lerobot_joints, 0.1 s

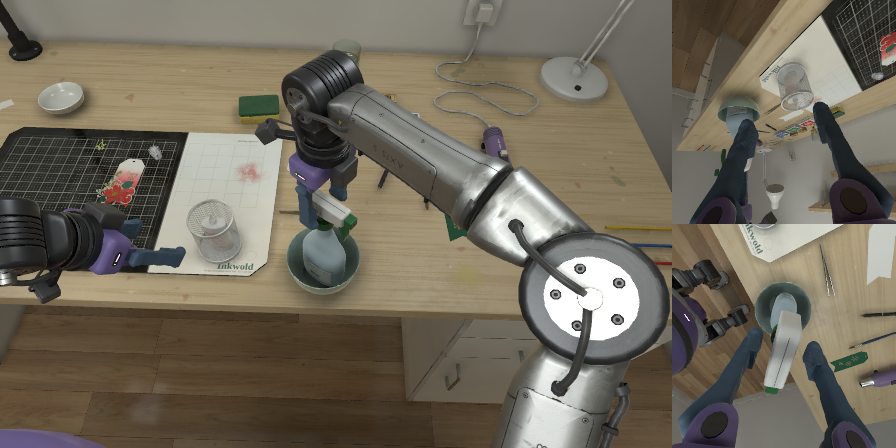R joints 128 18 -120 74 -51 87 -6, 541 -127 214, 0 0 -100, 79 -62 0, 52. L joints 130 43 -109 120 -86 59 -133, 472 115 202, 49 -30 -82, 52 85 0, 70. Torso joints 199. Camera 158 -144 740, 55 0 -83, 3 -100 2
{"right_j1.pos": 128.5, "right_j2.pos": 17.9, "right_j3.pos": -119.6, "right_j4.pos": 74.3, "right_j5.pos": -51.0, "right_j6.pos": 87.0, "right_j7.pos": -6.3, "right_grip.pos": 52, "left_j1.pos": 129.6, "left_j2.pos": 43.5, "left_j3.pos": -108.7, "left_j4.pos": 120.4, "left_j5.pos": -85.9, "left_j6.pos": 59.2, "left_j7.pos": -132.7, "left_grip.pos": 70, "t1.pos": 199.0}

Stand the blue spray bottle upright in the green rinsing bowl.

{"right_j1.pos": 128.8, "right_j2.pos": 17.7, "right_j3.pos": -119.3, "right_j4.pos": 73.6, "right_j5.pos": -50.8, "right_j6.pos": 87.9, "right_j7.pos": -6.5, "right_grip.pos": 52, "left_j1.pos": 129.6, "left_j2.pos": 43.5, "left_j3.pos": -108.6, "left_j4.pos": 120.4, "left_j5.pos": -85.9, "left_j6.pos": 59.2, "left_j7.pos": -132.7, "left_grip.pos": 70, "t1.pos": 199.0}
